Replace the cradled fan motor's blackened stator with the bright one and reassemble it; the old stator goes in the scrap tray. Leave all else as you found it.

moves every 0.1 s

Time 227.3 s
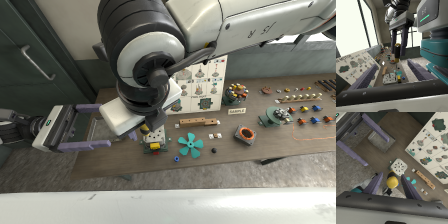C554 R480580293484597520578500563066e562511303 L454581298599505510510500401112e359540233 E499554

R500500501500500500490
R500500501499503501500
R500500501496520504500
R500500500494538508500e500494498
R500500500493546509500
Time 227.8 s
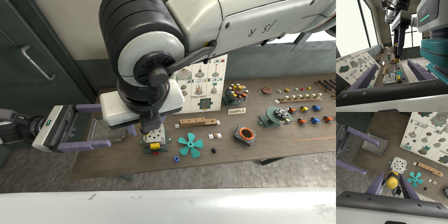C554 R480580293484597520595510528056e562510303 L454581298599505511511500401112e359540233 E499554

R500500500493544509500
R500500500495527506500
R500500500498509502500
hold
hold
R500500500500500500460
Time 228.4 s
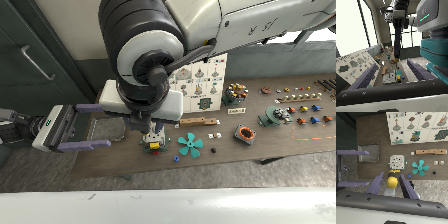C554 R480580293484597520598517495056e562509302 L454581298599505510511500401112e359540233 E499554

R500500500500500500460
R500500500500500500460
R500500500500500500460
R500500500500500500471
hold
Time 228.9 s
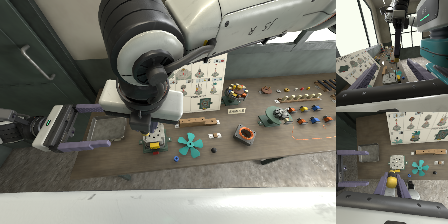C554 R480580293484597520598517494029e562509302 L454581298599505510510500401112e359540233 E499554

hold
hold
hold
hold
R499499502498499499500
